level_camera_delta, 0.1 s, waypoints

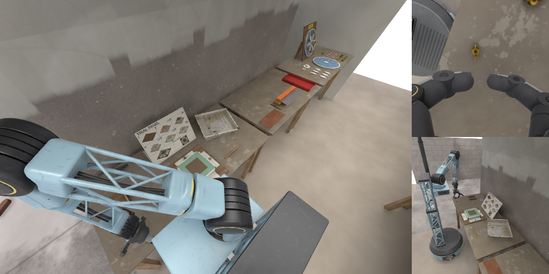R -335 990 142, -5 100 2, -92 -5 39, 16, tips 0 -21 158, 30 124 157, 0 19 160, -30 125 157. Base. Head -43 50. Camera 1081, 0 77 64, 100 0 0

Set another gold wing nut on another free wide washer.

R495539486499496501501t500501500i500500500m500499500r500500500 B500500500 E503500
